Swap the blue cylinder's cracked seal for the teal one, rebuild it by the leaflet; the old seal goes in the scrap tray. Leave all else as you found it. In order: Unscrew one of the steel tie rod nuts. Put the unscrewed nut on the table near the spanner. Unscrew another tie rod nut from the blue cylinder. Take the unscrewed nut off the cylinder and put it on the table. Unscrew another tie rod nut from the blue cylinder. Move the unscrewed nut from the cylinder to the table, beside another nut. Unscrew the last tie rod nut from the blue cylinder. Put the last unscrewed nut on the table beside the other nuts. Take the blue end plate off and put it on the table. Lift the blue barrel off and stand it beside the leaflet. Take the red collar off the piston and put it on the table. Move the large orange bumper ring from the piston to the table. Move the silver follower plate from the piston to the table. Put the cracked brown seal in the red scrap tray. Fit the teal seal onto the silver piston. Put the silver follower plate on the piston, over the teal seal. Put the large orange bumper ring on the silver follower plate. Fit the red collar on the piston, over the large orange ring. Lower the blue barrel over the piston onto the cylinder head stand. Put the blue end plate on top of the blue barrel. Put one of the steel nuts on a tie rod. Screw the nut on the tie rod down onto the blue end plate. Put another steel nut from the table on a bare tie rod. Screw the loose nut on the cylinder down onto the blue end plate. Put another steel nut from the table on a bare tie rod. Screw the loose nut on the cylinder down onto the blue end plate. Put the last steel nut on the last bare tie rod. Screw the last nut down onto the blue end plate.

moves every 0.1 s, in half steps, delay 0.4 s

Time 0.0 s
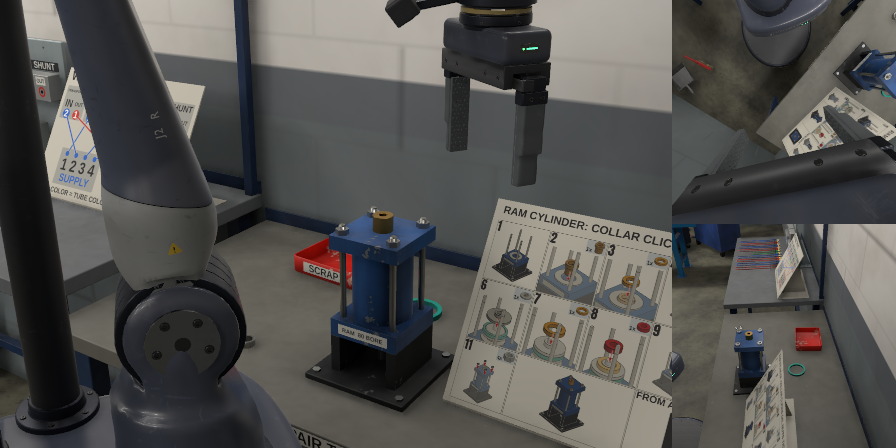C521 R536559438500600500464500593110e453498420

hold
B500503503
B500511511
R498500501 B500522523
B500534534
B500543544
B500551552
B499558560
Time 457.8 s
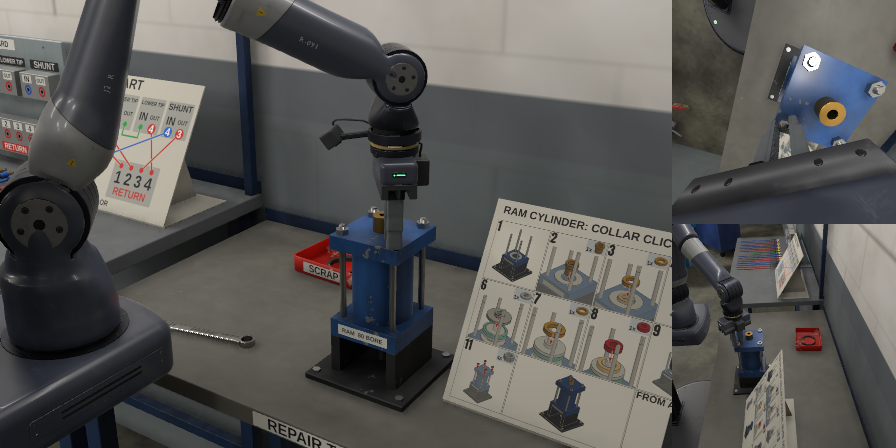C521 R520609511500600500504500600016e448507501

R500498498500606500500
R500498498500596500500
R500498498500574500500
R500498498500562500500
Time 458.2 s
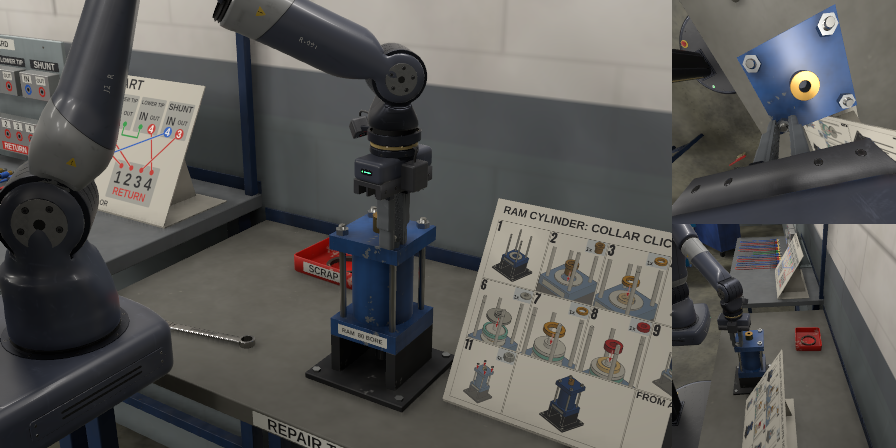C521 R520610511500600500573500568016e448506501

R500498498500556500500
R500498500500546500500
hold
R500498500
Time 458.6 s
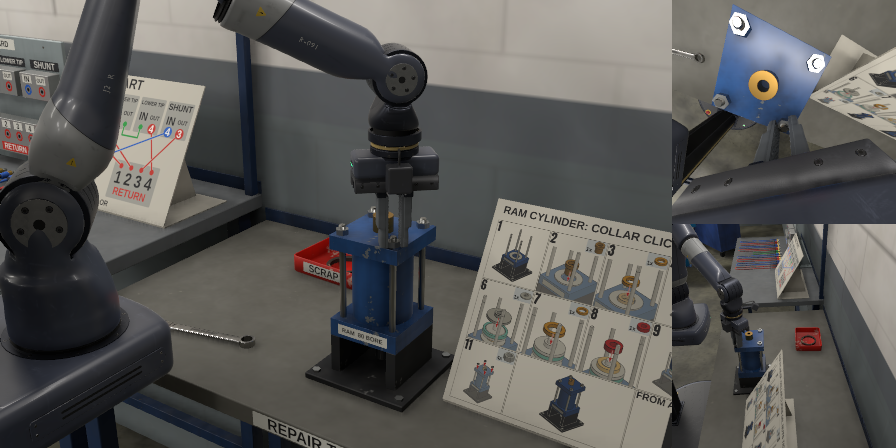C521 R520610511500600500600500506016e448507501

R500498500500502498500
hold
hold
R500498500500502500510
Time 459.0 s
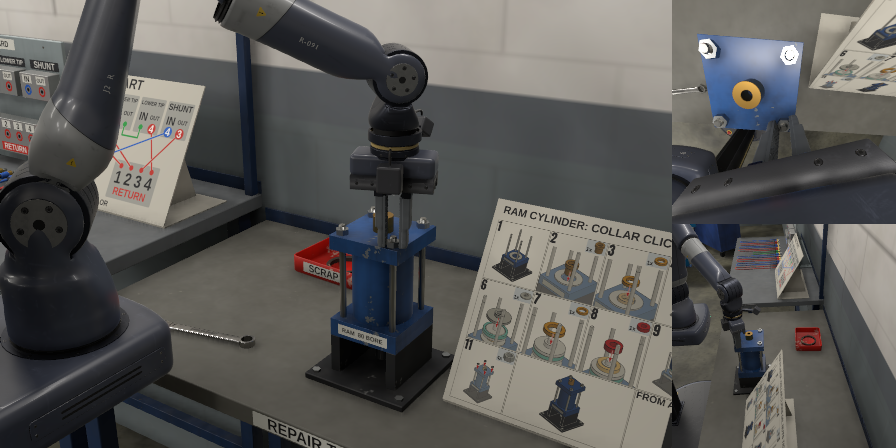C521 R520610511499600500597501477018e448507501

R500498500500502500508
hold
hold
R498488500
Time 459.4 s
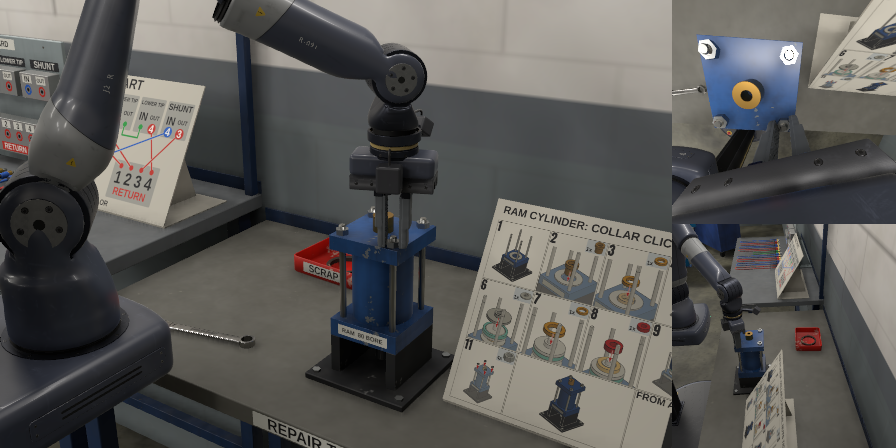C521 R520610511500600500597500476018e448506501

R498470500
R498446498500494500500
R494428498500482500500
R484420497500456500534
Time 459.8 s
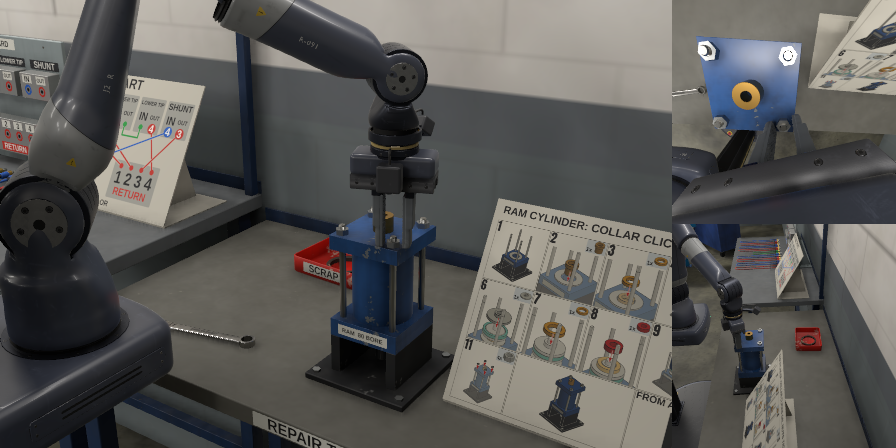C521 R520609511500600500597500476026e448506501

R474426494500424500500
R465436490500406500500
R465444490500400500500
R467454492500410500500
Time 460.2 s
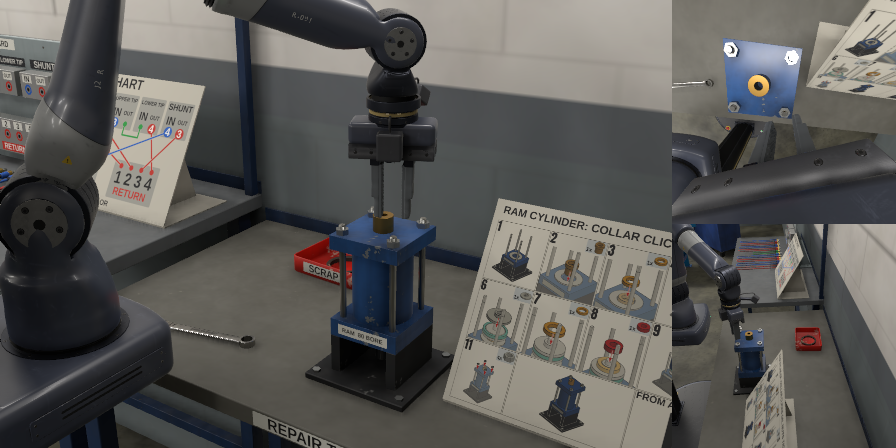C521 R519596511500600500599500486026e443504500

R474462494500422500500
R480472495498440502500
R486480497498458502500
R492488499500474500500
